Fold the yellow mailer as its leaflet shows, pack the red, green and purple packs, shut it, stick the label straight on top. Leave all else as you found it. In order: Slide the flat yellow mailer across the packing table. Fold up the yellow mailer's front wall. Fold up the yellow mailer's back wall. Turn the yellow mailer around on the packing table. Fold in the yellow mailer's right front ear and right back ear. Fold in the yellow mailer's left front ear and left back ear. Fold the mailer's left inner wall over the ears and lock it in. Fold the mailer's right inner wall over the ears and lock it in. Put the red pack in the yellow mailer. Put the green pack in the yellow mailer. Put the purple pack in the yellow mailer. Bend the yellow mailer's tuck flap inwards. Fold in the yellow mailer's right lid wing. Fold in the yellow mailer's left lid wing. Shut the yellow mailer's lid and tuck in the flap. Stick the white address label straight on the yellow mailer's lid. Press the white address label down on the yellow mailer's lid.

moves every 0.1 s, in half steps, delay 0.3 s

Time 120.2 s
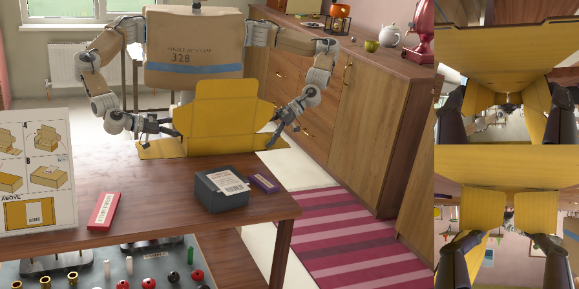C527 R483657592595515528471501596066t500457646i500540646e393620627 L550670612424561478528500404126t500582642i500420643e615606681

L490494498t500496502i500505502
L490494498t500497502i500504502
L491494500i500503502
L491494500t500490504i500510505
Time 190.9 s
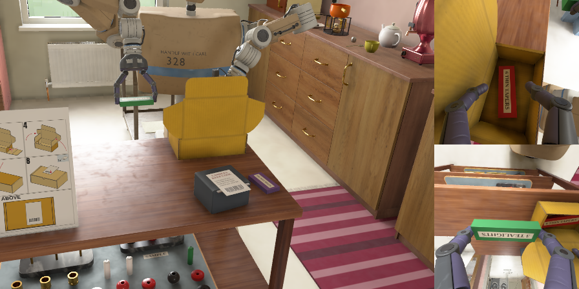C527 R441637599512592463595500531107t500436646i500560647e384555630 L504645594452582468445500584066t500541646i500459647e580569650

R595514496e601508486 L622492575523432484500
R600514493499502498500e603510494 L608494566521440485500
R606516492 L588496554518452486500
R611516492 L552496532512472492500
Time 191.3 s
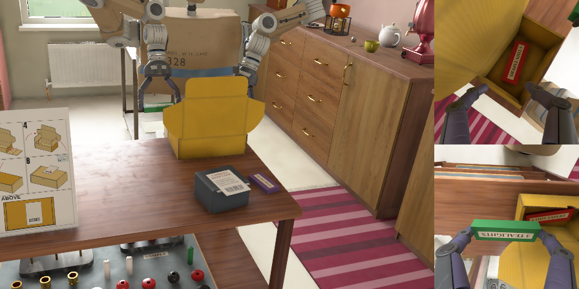C527 R463641597512592463595500531107t500436646i500560647e406554624 L527643607474590465416497554066t500541646i500459647e588562660

R606514492
R582514494
R552518496 L496498502501498497500
R522530500
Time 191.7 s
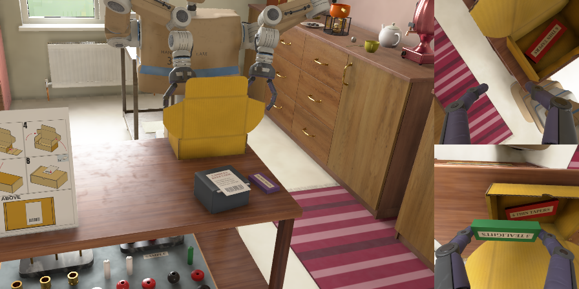C527 R485644595511592463595500530107t500436646i500560647e427558623 L545642617492595470403499523066t500541646i500459647e593559668

R505536502 L496498502500500500500
R498526501
hold
R496500502
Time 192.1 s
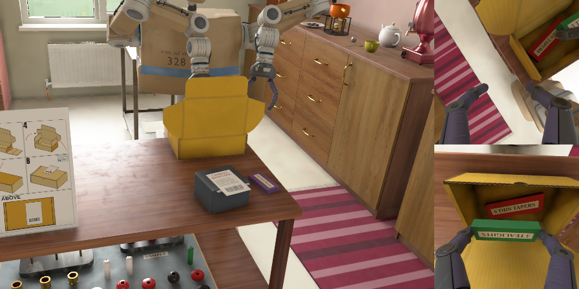C527 R497648594511592463595500530107t500436646i500560647e440563624 L546642617494595470402500521066t500541646i500459647e592558668

R496498502
hold
hold
L496496502
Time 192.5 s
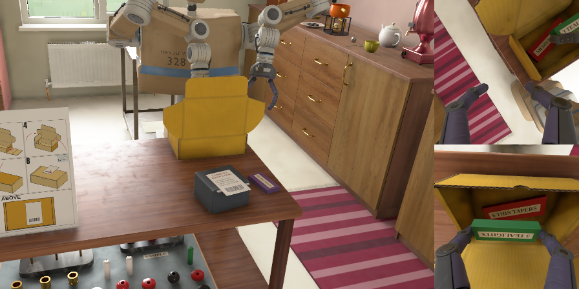C527 R498653594512592463595500530107t500436646i500560647e440565623 L546642617493595470402500522066t500541646i500459647e592558668

L495496503
hold
L496498502
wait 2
R496520502e508510498
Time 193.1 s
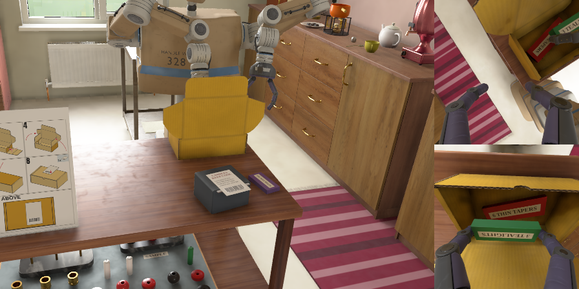C527 R498653594512592463595500530107t500436646i500560647e440565623 L546642617493595470402500522066t500541646i500459647e592558668

R497542504
R499550503
R499544503
R496536502
R496528502
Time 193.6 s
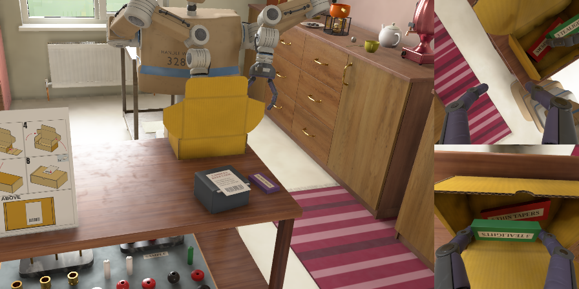C527 R498659594512592463595500530107t500436646i500560647e441567623 L545642617493595470402500522066t500541646i500459647e592558668

R497524504
R499516503
R496508502
R496500502
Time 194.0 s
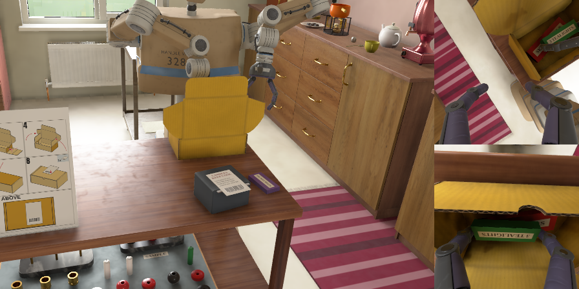C527 R498666594512592463595500530107t500436646i500560647e443573621 L545642617493595470402500522066t500541646i500459647e592558668

hold
hold
hold
Rt500507501i500489502
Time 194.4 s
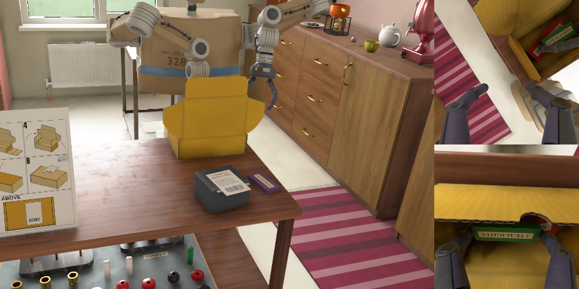C527 R497668594512592463595500530107t500436646i500560647e444574620 L545642617493595470402500522066t500541646i500459647e592558668

Rt500502501i500496501
Rt500499500i500501500
Rt500497500i500503500
Rt500496500i500505500
Rt500494500i500507500
Rt500497500i500505500
hold
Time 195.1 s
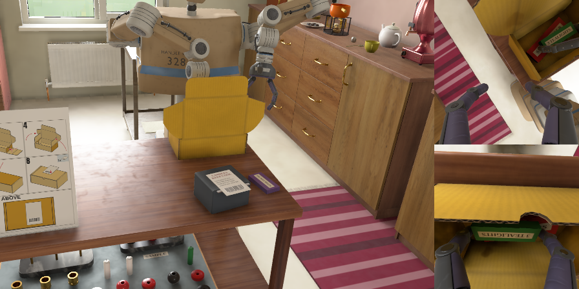C527 R497668595512592463595500530113t500434646i500563647e444574620 L545642617493595470402500522066t500541646i500459647e592558668

R498494501t500501500
R498478501t500501500
R498456501
R496436502
R496424502e489454519
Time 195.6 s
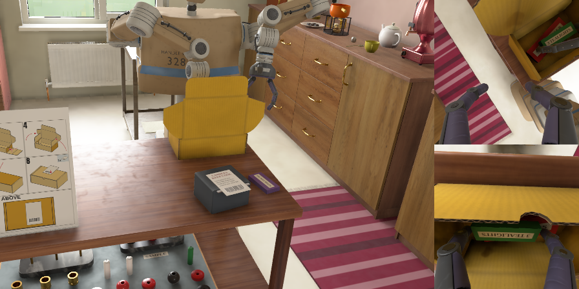C527 R497668595512592463595500530123t500430646i500569647e444574620 L545642617493595470402500522066t500541646i500459647e592558668

R498410501
R499406503
R499434503
R498472501
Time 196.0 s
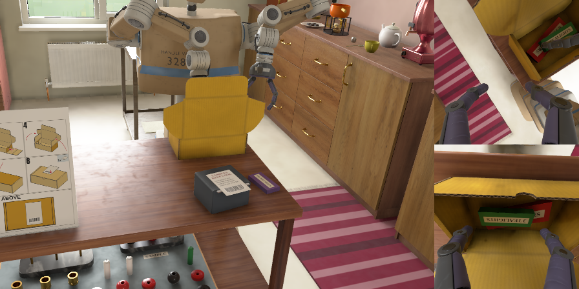C527 R497659594512592463595500530122t500430646i500569647e441567622 L545642617493595470402500522066t500541646i500459647e592558668

hold
hold
R465494511505500502500 L508494520504474503500t500504500i500496500e497490508
R437490521511500503500 L519490537507448505500
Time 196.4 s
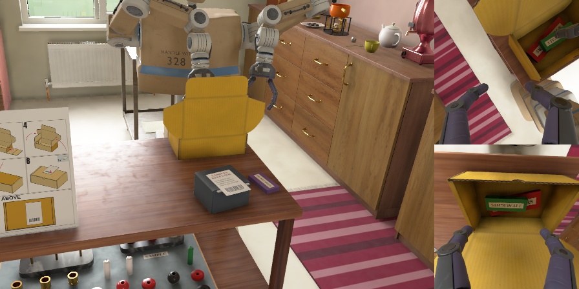C527 R498644595512592463595500530122t500430646i500569647e439560626 L545642617493595470402500522066t500541646i500459647e592558668

R419486526513500504500 L524488546508434507500
R421488525513500504500 L524490546509434509500
R421488525514500506500e434486494 L526492547511434508500
R425488525514500506500e436486499 L526490547511434508500
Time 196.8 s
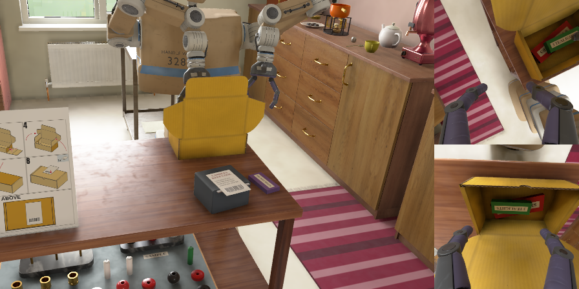C527 R494644596511593465595500530122t500430646i500569647e433558625 L547642620495596471401498510069t500543646i500457647e592557669

R423488526513500504500e435490500 L526490545511434508500
R422488527513500504500 L526490545511434508500
R421488525514500506500 L526490547511434508500e513496525
R422488524514500506500 L526490545508434507500e515498528
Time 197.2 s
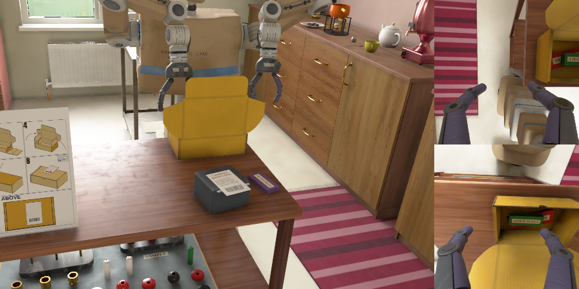C527 R476641601508596475595500530122t500430646i500569647e419555623 L554640630502598478410493458073t500545646i500455647e595555674

R422488524514500506500 L527490544510434506500e516502528
R422488524514500506500 L528490546511434508500e522508529
R423488526514500506500 L528490546511434508500e524510533
R423488526513500504500 L528492546511434508500
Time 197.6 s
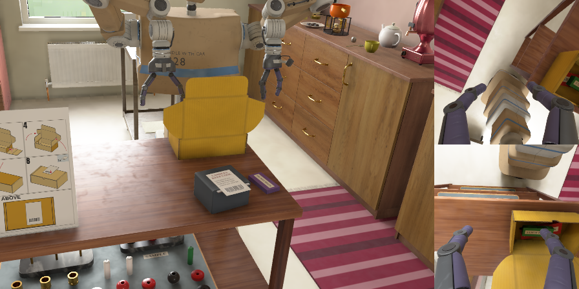C527 R460639607505599484595500531122t500430646i500569647e405554624 L560639640505599486439492421073t500545646i500455647e598555680

R422490524513500504500e439502522 L528492546511434508500
R429490523513500504500e450492530 L525490544508438507500
R455492517509500504500e473490523 L515494528506460504500
Re496494509
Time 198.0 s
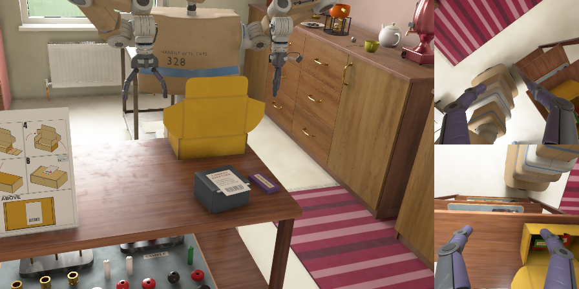C527 R444637612502600493595500531122t500430646i500569647e390555627 L566637649503600495482496402073t500545646i500455647e604557688

L501498502
R500498500
hold
hold
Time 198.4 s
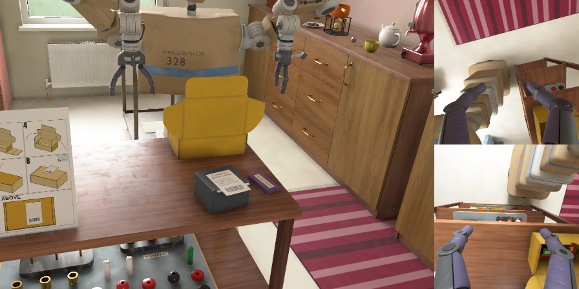C527 R434636615500600500595500531122t500430646i500569647e383553632 L569636655500600500512500401073t500545646i500455647e607560693

hold
R499496503
hold
hold
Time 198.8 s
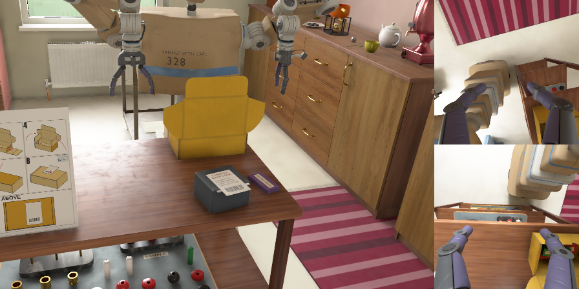C527 R434636615500600500595500531122t500430646i500569647e383553632 L569636655500600500512500401073t500545646i500455647e607560693

hold
B500502498
B498506492
B496512483
B495519473
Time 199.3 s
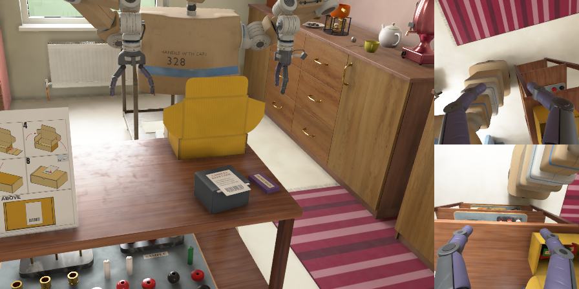C527 R434636615500600500595500531122t500430646i500569647e383553632 L569636655500600500512500401073t500545646i500455647e607560693

B494527464
B492533457
B491539448
B490543441
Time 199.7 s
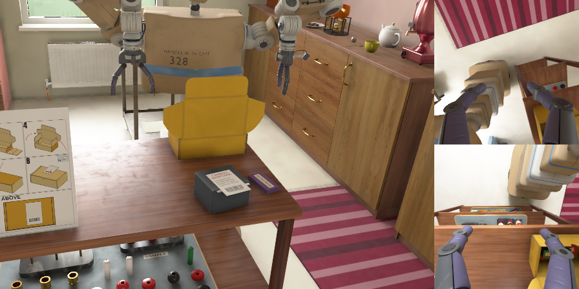C527 R435636620500600500597500525122t500430646i500569647e384553639 L572636652500600500506500400073t500545646i500455647e611560689

B489548434
B488554427
B488558422
B488560418
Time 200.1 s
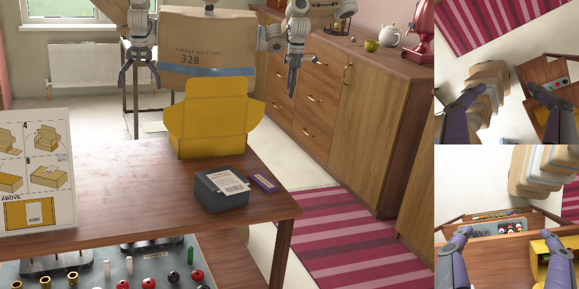C527 R438636632500600500599500513122t500430646i500569647e391553658 L578636646500600500493500400073t500545646i500455647e622560677

B488562415
B487563414
B487565412
B487565413
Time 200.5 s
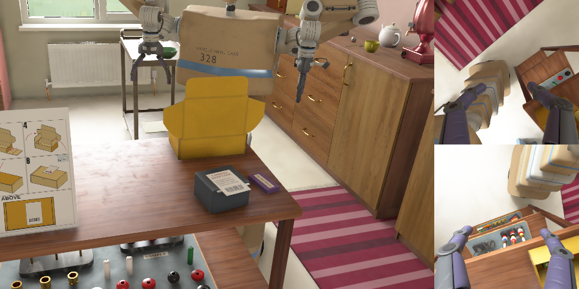C527 R447636654500600500599500488122t500430646i500569647e405553687 L586636633500600500469500405073t500545646i500455647e635560655

B487564414
B488561418
B488559420
B488556425
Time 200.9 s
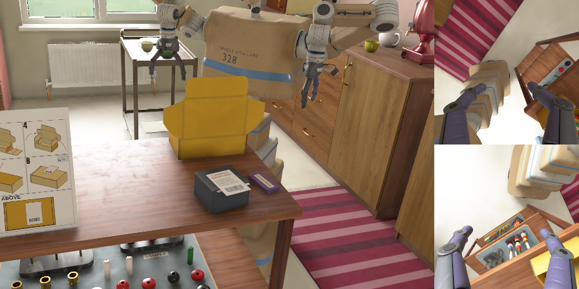C527 R462636672500600500593500463122t500430646i500569647e429553715 L591636617500600500446501416073t500545646i500455647e644560626

B488552429
B489549434
B490544441
R519494519498500501500 B491536451
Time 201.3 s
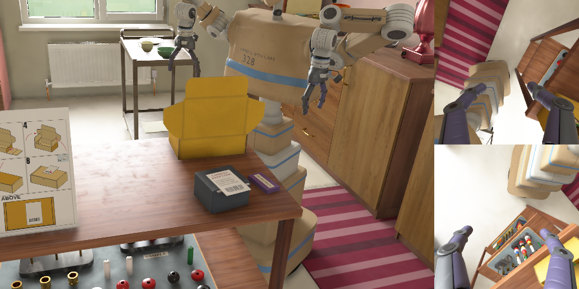C527 R476636682501600501583500444122t500430646i500569647e456553734 L590637600501600501429502429073t500545646i500455647e645560600

B493529459
R497506499 B495524467
B496517476
R509500504 L505498511 B497511486
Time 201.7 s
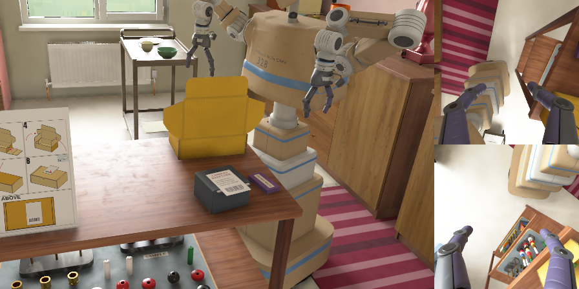C527 R491635692499600500573500431122t500430646i500569647e480552748 L592636592500600500419500442073t500545646i500455647e647560581

hold
hold
hold
hold
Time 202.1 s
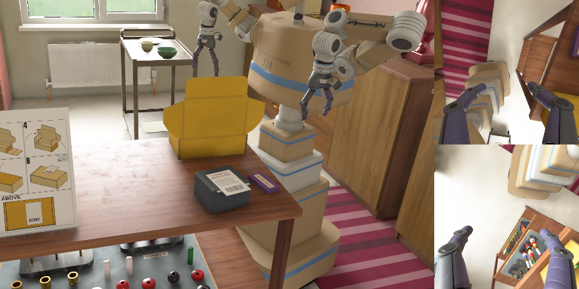C527 R496636694500600500568500427122t500430646i500569647e491552751 L590636588500600500415500447073t500545646i500455647e644560572

hold
R506502504 L475518468504500503500
R505502504 L443534433507500505500
R504502503500500500500 L427546411507500505500
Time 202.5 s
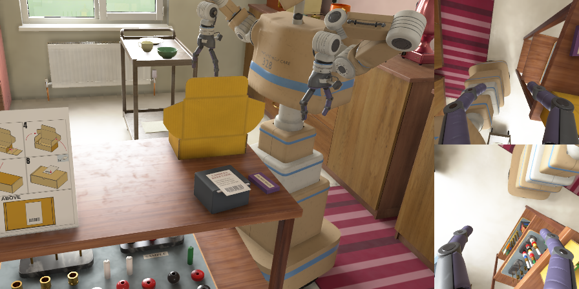C527 R496636694500600500568500427122t500430646i500569647e491552750 L590636588501600500415500447073t500545646i500455647e644560572

L426546410505500506500e411518480
L426546410505500506500
L429544410505500506500
L426544410506500508500
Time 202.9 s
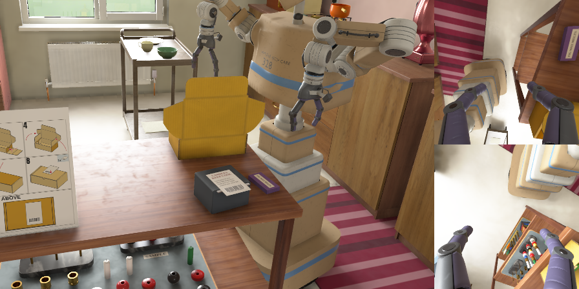C527 R496636694499600500568500427122t500430646i500569647e491552751 L578643575498600505415501447073t500545646i500455647e638565568

L427544411506500508500
L434542419504500507500
L441540429504500507500
L451538440505500506500
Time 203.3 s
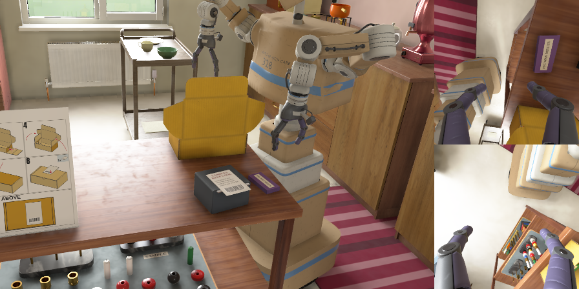C527 R496636694499600500568501427122t500430646i500569647e491552751 L562652556495599512415502447073t500545646i500455647e624568565

L463534454505498504500
L476520476502500504500e382568534
hold
hold
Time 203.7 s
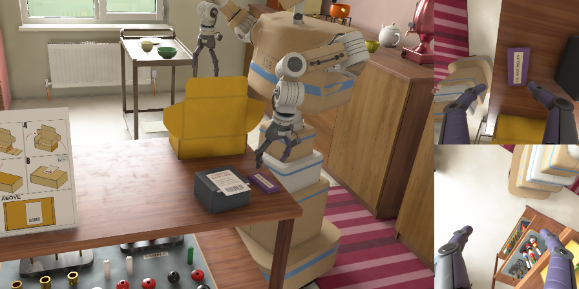C527 R496636694499600500568501427122t500430646i500569647e491552751 L550659541492598517415502447073t500545646i500455647e605575566

L514506515
hold
hold
L516524514i500501500
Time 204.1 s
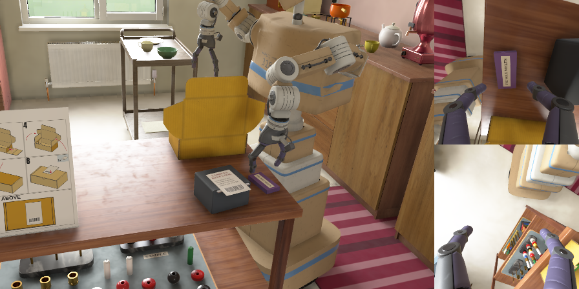C527 R496636694499600500568501427122t500430646i500569647e491552751 L546660537491598517414501448073t500545646i500455647e596579569

L517540516t500496500i500506500
L519550515t500497500i500503500
L519548515t500496500i500505500
L518546513t500500499i500499500
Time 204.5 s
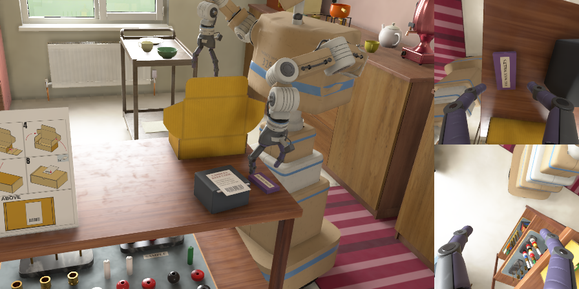C527 R496636694499600500568500427122t500430646i500569647e491552751 L546662537491598517414501448073t500545646i500456647e596580568

L518544513t500501500i500499500
L516530514t500501500
hold
hold
